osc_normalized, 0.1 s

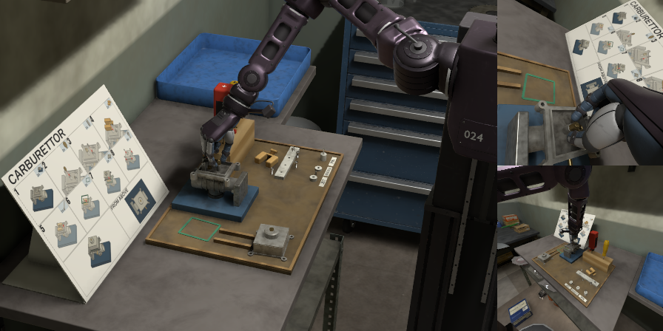R 110 -578 1024, 1 0 -100, 84 -55 1, 5, tips 9 26 105, 17 52 105, 6 37 62, -8 33 56, -18 34 50. Base. Camera 1548 127 2002, -78 -34 -53, -41 91 1

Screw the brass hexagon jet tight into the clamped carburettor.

[0.000, 0.000, 0.000, 0.000, 0.000, 0.000, 1.00, 0.011, 0.008, -0.001, 0.001, -0.009, 0.000, 0.000, 0.000, 0.000, 0.000, 0.000, 0.000, 0.000, 0.000, 0.000, 0.000, 0.000, 0.000]
